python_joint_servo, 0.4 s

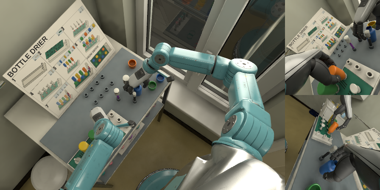R joints 18 57 -21 96 83 -59 -48, 441 -340 56, 0 0 -100, 56 83 0, 47, tips 15 16 125, 22 77 126, 4 78 126. L joints 71 -3 -89 82 30 -74 69, 470 -130 103, 0 2 -100, -93 37 1, 29, tips 15 -23 125, 21 -67 126, 4 -68 125. Torso joints 317. Base. Camera 216 -3 1035, 18 -31 -93, -85 -53 1
right.servo_j([0.309, 0.994, -0.361, 1.672, 1.456, -1.035, -0.834])
right.gripper.move(0.047)
right.move_thumb(0.015, 0.016, 0.125)
right.move_index(0.022, 0.077, 0.126)
right.move_middle(0.004, 0.078, 0.126)
left.servo_j([1.238, -0.058, -1.560, 1.436, 0.522, -1.300, 1.198])
left.gripper.move(0.029)
left.move_thumb(0.015, -0.023, 0.125)
left.move_index(0.021, -0.067, 0.126)
left.move_middle(0.004, -0.068, 0.125)
torso.move(0.317)
base.move(0.000, 0.000, 0.000)

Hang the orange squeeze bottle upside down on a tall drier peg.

right.gripper.move(0.028)
right.move_thumb(0.015, 0.025, 0.125)
right.move_index(0.022, 0.065, 0.126)
right.move_middle(0.004, 0.067, 0.126)
left.gripper.move(0.034)
left.move_thumb(0.015, -0.020, 0.125)
left.move_index(0.021, -0.068, 0.126)
left.move_middle(0.004, -0.071, 0.125)
